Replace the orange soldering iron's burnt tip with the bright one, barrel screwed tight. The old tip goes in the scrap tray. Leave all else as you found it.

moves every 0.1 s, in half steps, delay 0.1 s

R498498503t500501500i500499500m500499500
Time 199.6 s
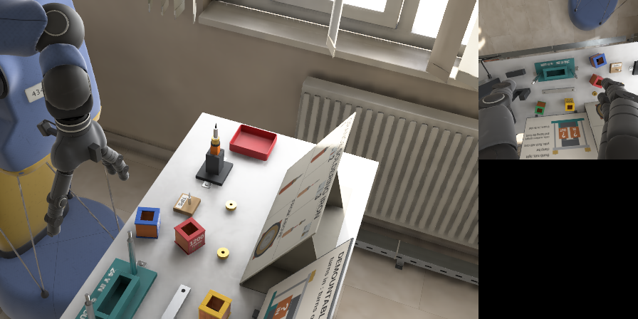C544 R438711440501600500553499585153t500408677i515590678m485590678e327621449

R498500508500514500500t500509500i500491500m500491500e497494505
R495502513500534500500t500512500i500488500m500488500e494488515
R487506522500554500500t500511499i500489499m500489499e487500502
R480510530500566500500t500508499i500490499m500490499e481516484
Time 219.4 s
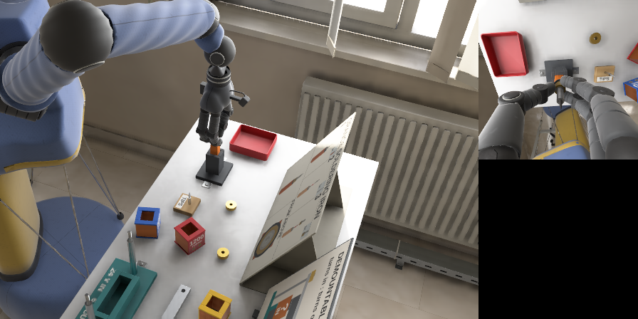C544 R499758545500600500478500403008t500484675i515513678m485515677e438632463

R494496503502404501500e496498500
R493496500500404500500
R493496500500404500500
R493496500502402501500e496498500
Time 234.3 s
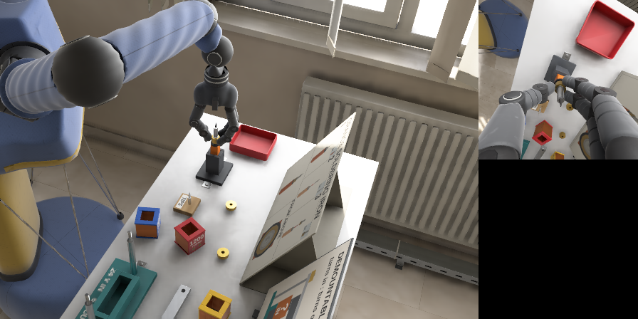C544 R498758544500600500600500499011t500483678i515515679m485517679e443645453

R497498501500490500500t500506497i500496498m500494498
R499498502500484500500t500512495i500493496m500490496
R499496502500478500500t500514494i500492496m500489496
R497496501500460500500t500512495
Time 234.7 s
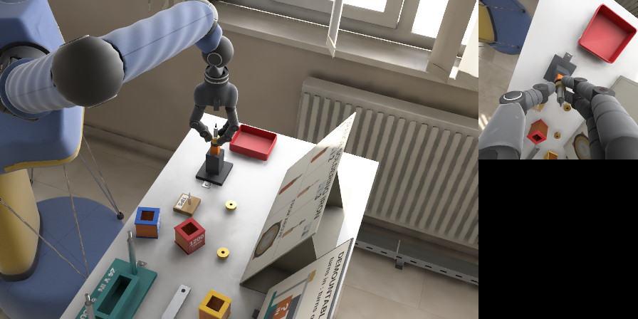C544 R498758544500600500599500511008t500485677i515514678m485516678e443644454

R497496501500440500500
R498496499500424500500t500512495i500491497
R500496500500414500500t500514494i500490496m500488496
R500496500500408500500t500516493i500489495m500487495
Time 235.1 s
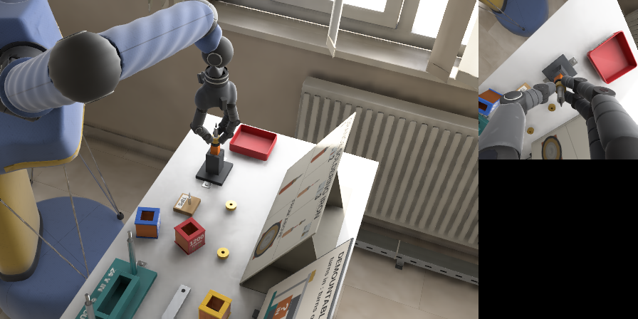C544 R498758543500600500580500560008t500485676i515514678m485515678e442642454

R500496500500408500500i500488495
R500496500500408500500m500487495
R502496501500406500500
R502496501500404500500e499498502
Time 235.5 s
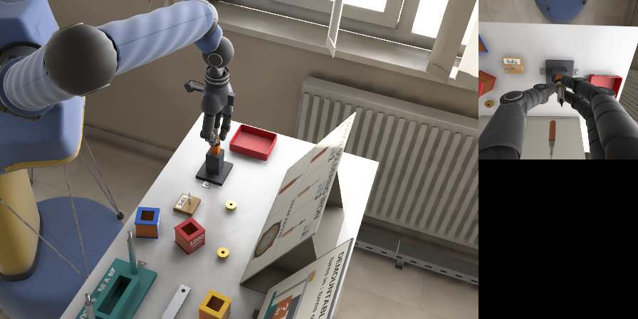C544 R499758543500600500522500598007t500485676i515514678m485515678e440640456

R501496503499402502500
R501496503499402502500
R500496504500404500500e496498502
R500496504502404501500
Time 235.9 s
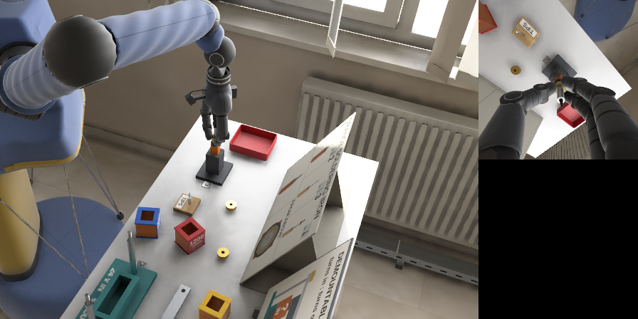C544 R500758543500600500443500582007t500485676i515514678m485515678e440638458

R501496503502404501500
R501496505500404500500
R499496506500404500500e500494504
R499496506500402500500
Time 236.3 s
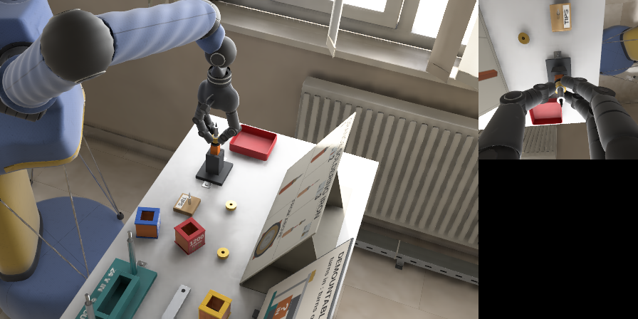C544 R500758544500600500403500524007t500485676i515514678m485515678e439635460

R499496506500402500500
R497496505500404500500e499496502
R497496505500404500500
R497496505502404501500
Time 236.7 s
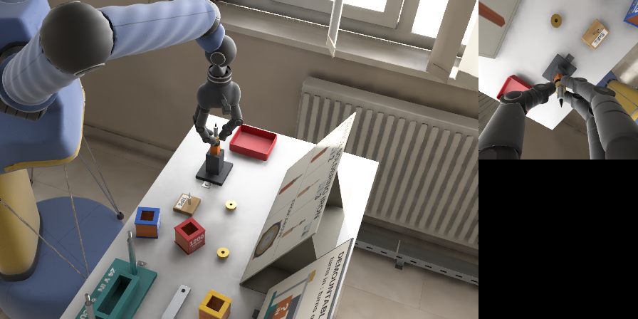C544 R500758544500600500412500453007t500485676i515514678m485515678e439633461

R495496504502404501500
R495496504500404500500e496496502
R495496504500404500500
R495496504500402500500
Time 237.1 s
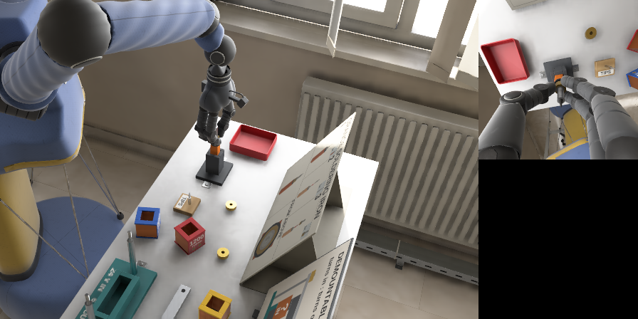C544 R500758545500600500457500410007t500485676i515514678m485515678e437631463

R494496503500402500500
R494496503502404501500e494498499
R495496501502404501500
R496498500500404500500
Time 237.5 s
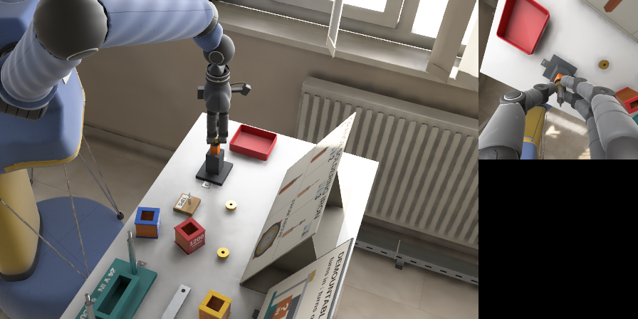C544 R499758545500600500537500407007t500485676i515514678m485515678e436628465

R493496500500404500500e495496501
R495496501502404501500
R496498500502406501500
R496498500500436500500
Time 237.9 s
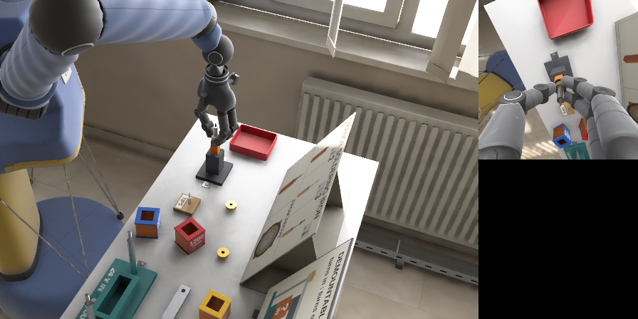C544 R498758544500600500584500446007t500485676i515514678m485515678e434626466

R497496501500474500500
hold
Rt500515493i500490496
Rt500510496i500494498m500492497
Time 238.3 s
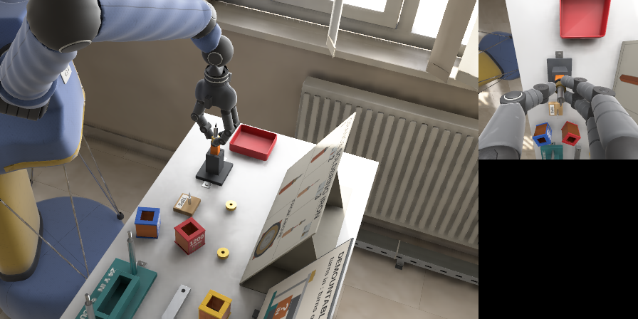C544 R498758544500600500590500456007t500485676i515514678m485515678e433626466

R498496503500502500500t500504499i500497499m500497499e509514489
R499496502500504500500t500499500i500501500m500501500e513522482
R500498500500508500500t500498500i500501500m500501500e514524480
R499498502498516499500t500497500i500503500m500503500e517528480
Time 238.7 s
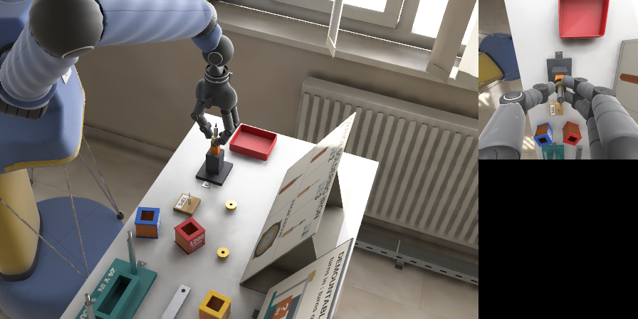C544 R499758544500600500589500453011t500483677i515515678m485517678e435629464

R498498503498542499500t500497500i500504500m500504500e527550465
R498498503500570500500t500494500i500507500m500506500
R501498503500588500500i500505500m500504500
R500496504498594499500t500497500m500502500
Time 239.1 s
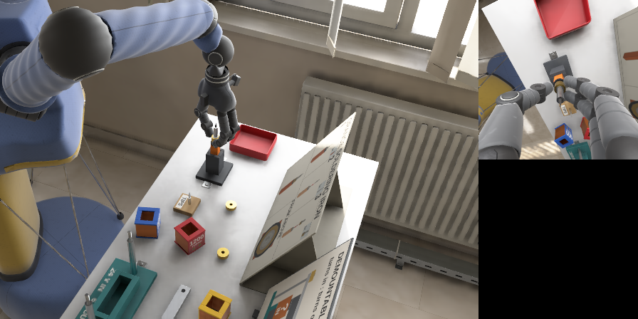C544 R499758544500600500551500414023t500477677i515522678m485523678e439635460

R500496504498596499500
R499498502498596499500
R500498500500596500500
R502496501501598498500e508518486
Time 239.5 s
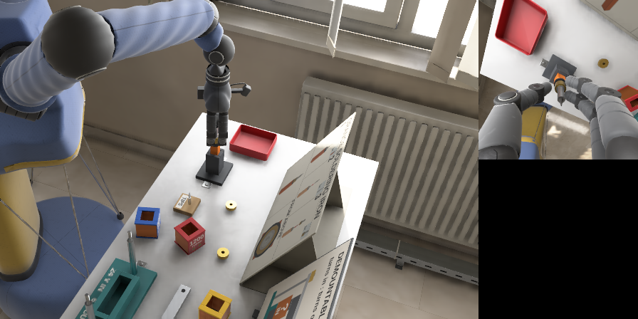C544 R499758545500600500490500401024t500476677i515522678m485523678e439635460

R500496500499596497500
R499498502498596499500
R499498502498596499500e508516491
R499496502498596499500
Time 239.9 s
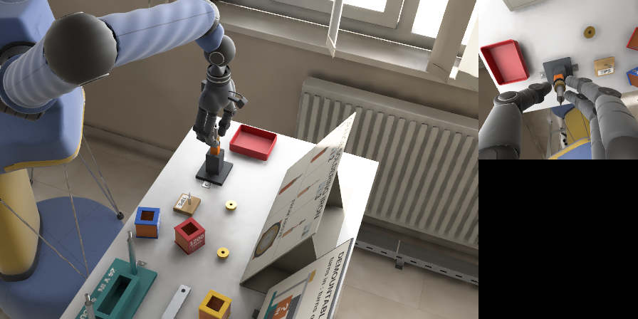C544 R500758544500600500426500433024t500476677i515522678m485523678e441638458

R498498499500596500500
R498496499500596500500e505516487
R498498499498596499500
R497498501498598499500
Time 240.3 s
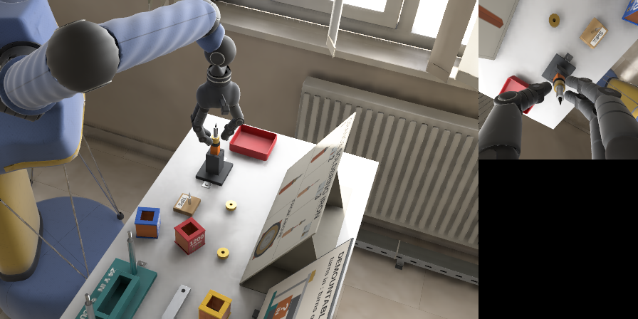C544 R500758544500600500400500499024t500476677i515522678m485523678e442640457

R497496501499598497500e504516489
R497496501499596497500
R498498499500596500500
R497498501500596500500e503516490
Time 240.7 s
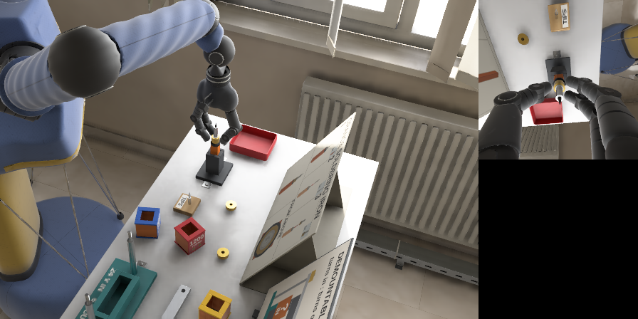C544 R500758543500600500425500566024t500476677i515522678m485523678e442641455

R495498501500596500500
R495498501500596500500e504516489
R496496500498596499500
R497496501498596499500e505512491
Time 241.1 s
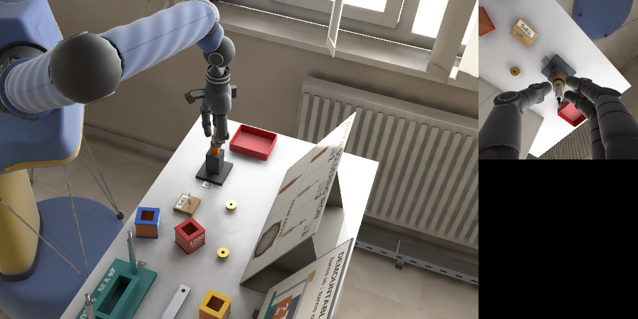C544 R499758543500600500488500599024t500476677i515522678m485523678e443643454

R496496502500596500500
R496498502500596500500
R496498502498596499500e505514491
R495496504498598499500
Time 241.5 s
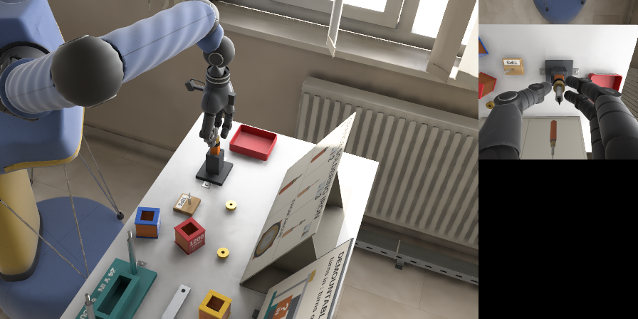C544 R499758543500600500557500582024t500476677i515522678m485523678e444645453

R495496504501598498500
R495496504501596498500e503512490
R496498502500596500500
R498498503500592500500e509514493
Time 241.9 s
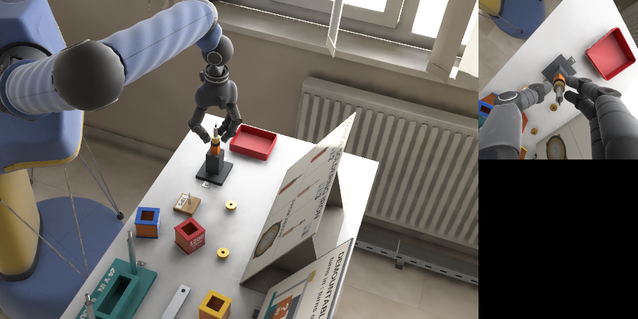C544 R498757544500600500597500523024t500476677i515522678m485523678e444646452

R498498503498560499500
hold
R496498502500504500500
hold
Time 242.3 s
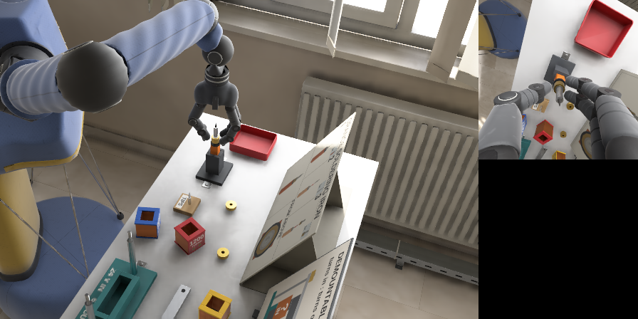C544 R498758544500600500600500496024t500476677i515522678m485523678e445647452

hold
R497496501500496500500t500504500i500497500m500496500
R496496502t500506500i500495500m500494500
R496496502500496500500t500506500i500495500m500494500
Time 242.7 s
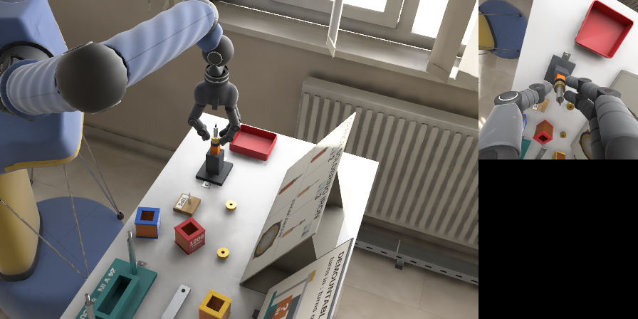C544 R498757544500600500600500498018t500480677i515520678m485520679e445647452

R496498502500494500500t500506500i500495500m500494500
R497498501500492500500t500501499i500495500m500499499
R497498501500490500500t500500499i500495500
R499498502500486500500i500494500
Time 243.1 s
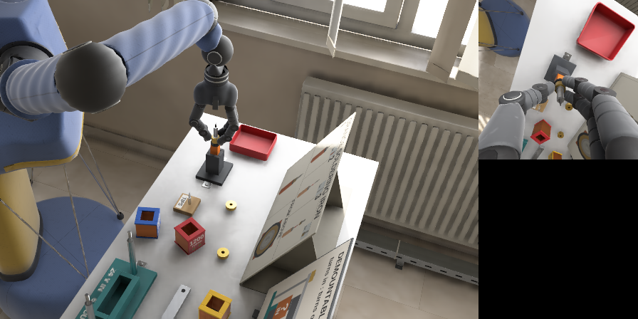C544 R498758544500600500600500504013t500482677i515515678m485518678e445647452

R499496502500478500500i500494500
R497496501500460500500i500494499
R497496501500442500500t500503499i500497498m500498499e497506494
R498496499500424500500t500508497i500494497m500494498
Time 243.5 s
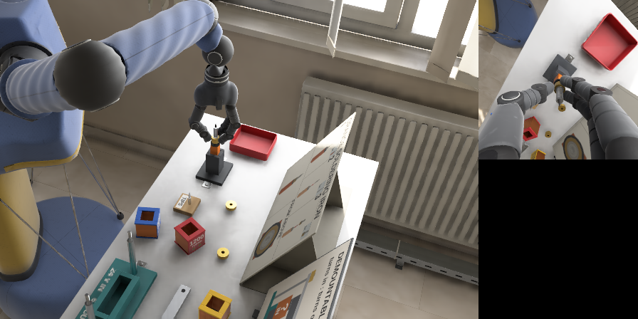C544 R498757544500600500595500532011t500481677i515512679m485518678e444646452

R499496497500412500500t500514495i500490495m500490497
R500496500500406500500t500514494i500488495m500490497e498500496
R500496500500404500500i500488495
R501496498500404500500m500490496
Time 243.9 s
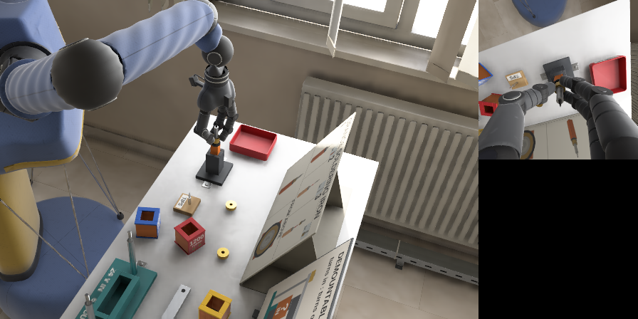C544 R499757543500600500552500585008t500484676i515511678m485516678e443645453

R500496500500404500500e497498501
R502496501500406500500
R503496502500406500500e501498503
R502496504500404500500
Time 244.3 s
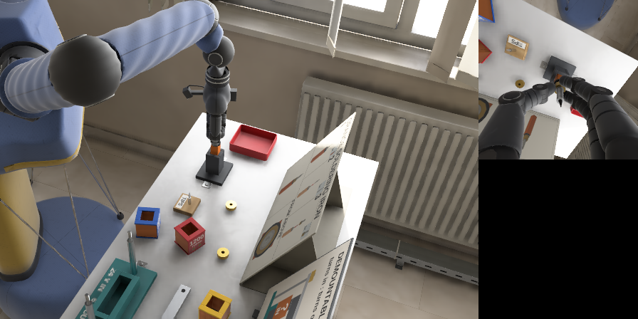C544 R499757543500600500475500597007t500484676i515511678m485516677e442644453

R502496504500404500500
R502494504500406500500e500496504
R501494505500406500500
R500496507500404500500e498496503
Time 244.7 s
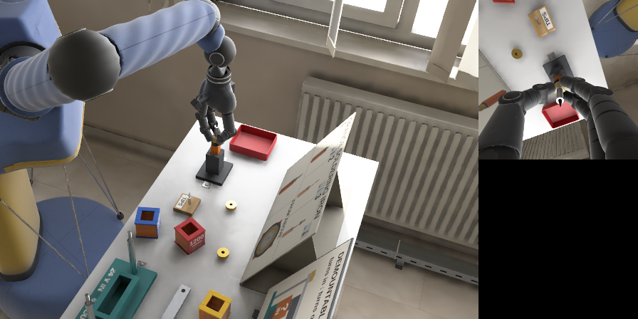C544 R500757543500600500417500557007t500484676i515511678m485516677e442642455

R499494506500404500500
R499494506500404500500e498496503
R498494508500404500500
R498494508500404500500
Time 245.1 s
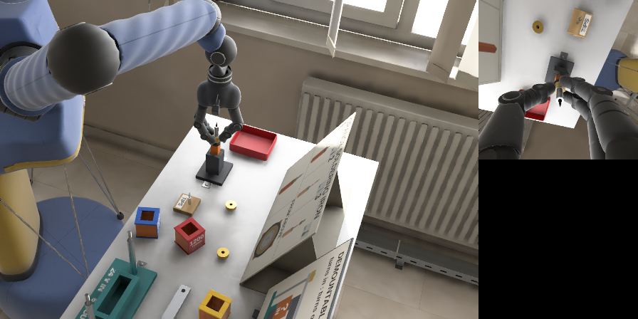C544 R500757543500600500400500497007t500483676i515511678m485516677e441639457

R498494508500404500500e497496501
R496496507502406501500e498502496
R496498507502406501500e497498498
R494496506500412500500e496494502
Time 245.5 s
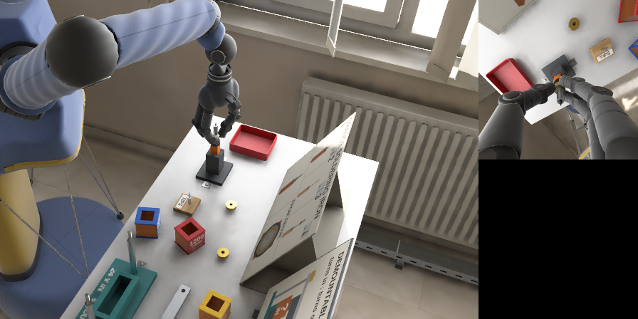C544 R500757544500600500427500432007t500484676i515511678m485516677e441637458

R495492504500444500500
R497488505500480500500
R498486503
R496486502
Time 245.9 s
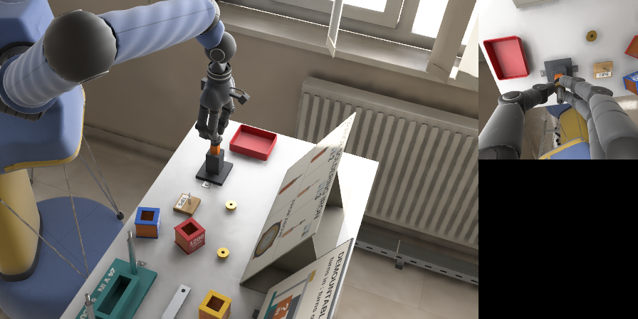C544 R500755545500600500446500416007t500484676i515511678m485516677e440636459

Rt500511496i500491496m500492497
Rt500508497i500492497m500493498
Rt500509497
hold
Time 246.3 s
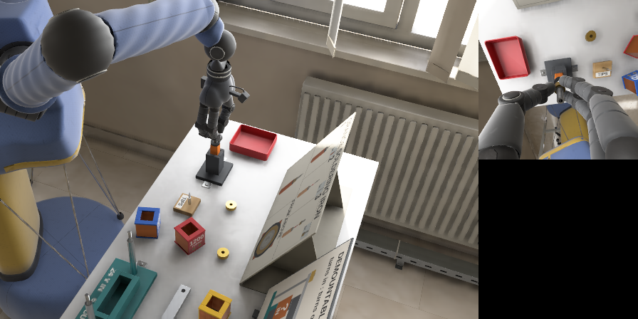C544 R500755545500600500446500416008t500483676i515511678m485516678e439636459

R499496502
R499488502
R498476499
R497462501
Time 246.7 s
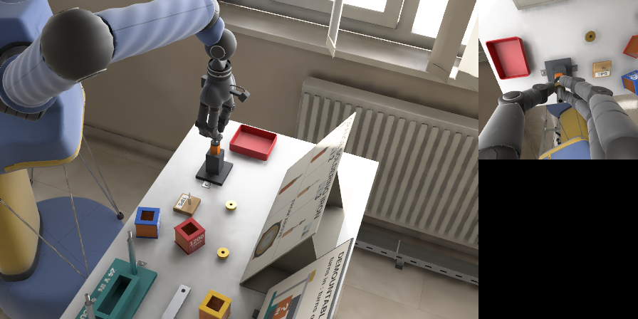C544 R500751544500600500446500416008t500483676i515511678m485516678e438635459

R497450501
R499436502
R502426501500504500500e472482500
R513418489500522500500e474484501
